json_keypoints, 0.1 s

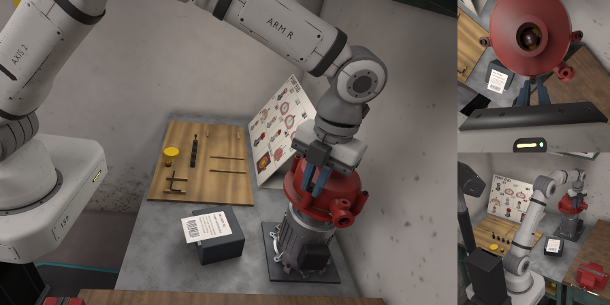R 678 -19 290, 0 0 -100, 79 -62 0, 13. Base. Camera 507 -429 637, 1 82 -58, 99 7 11
{"arm": {"points": [678.6, -18.9, 409.9, 665.4, -8.5, 289.9, 691.5, -29.0, 289.9]}, "base": [0.0, 0.0, 0.000]}

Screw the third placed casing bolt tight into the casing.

{"arm": {"points": [679.4, -19.0, 409.8, 669.5, -16.1, 289.8, 688.9, -21.6, 289.8]}}
